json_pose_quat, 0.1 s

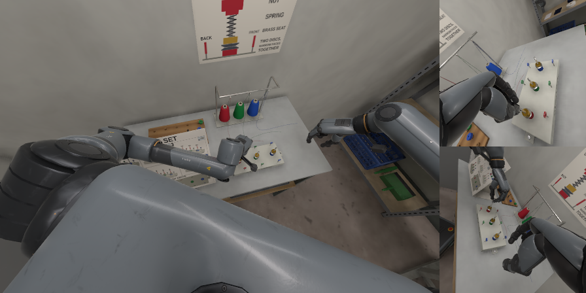R 531 -229 222, -1 0 -100, 15 99 -1, 21, tips 17 20 123, 26 72 125, 6 44 75, -13 40 67. L 415 35 134, 1 -1 -100, -99 16 -1, 3, tips 17 -36 123, 24 -55 124, 6 -56 125, -14 -43 56. Base. Head 22 62. Camera 110 23 740, 44 17 -88, 37 -93 0
{"right": {"position": [0.531, -0.229, 0.222], "rotation": [0.003, -0.077, -0.997, 0.003], "gripper": 0.021, "thumb": [0.017, 0.020, 0.123], "index": [0.026, 0.072, 0.125], "middle": [0.006, 0.044, 0.075], "ring": [-0.013, 0.040, 0.067]}, "left": {"position": [0.415, 0.035, 0.134], "rotation": [0.001, -0.649, 0.761, -0.005], "gripper": 0.003, "thumb": [0.017, -0.036, 0.123], "index": [0.024, -0.055, 0.124], "middle": [0.006, -0.056, 0.125], "ring": [-0.014, -0.043, 0.056]}, "base": [0.000, 0.000, 0.000], "head": [0.380, 1.083]}

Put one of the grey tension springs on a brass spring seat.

{"right": {"middle": [0.006, 0.044, 0.076]}, "left": {"position": [0.415, 0.036, 0.129], "gripper": 0.000, "thumb": [0.018, -0.043, 0.121], "index": [0.024, -0.053, 0.123], "middle": [0.006, -0.052, 0.122], "ring": [-0.013, -0.042, 0.057]}}
